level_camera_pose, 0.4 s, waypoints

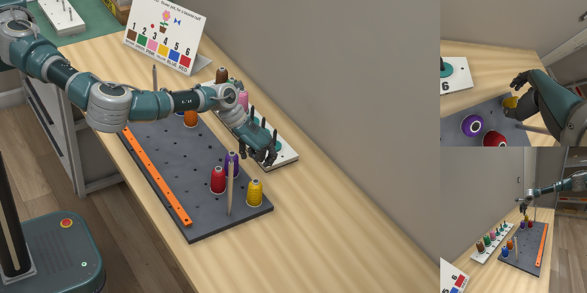R 127 1197 1297, -1 100 0, 95 1 -32, 49, tips 15 14 124, 24 79 126, 6 79 126, -10 40 66, -21 39 59. Base. Camera 2140, 2 67 75, 100 -2 0
R532799574499600500595501468049t500500500i500500500m500500500r500500500l500500500 B500500500

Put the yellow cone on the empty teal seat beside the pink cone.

R533803562499600500593501463049l501500498
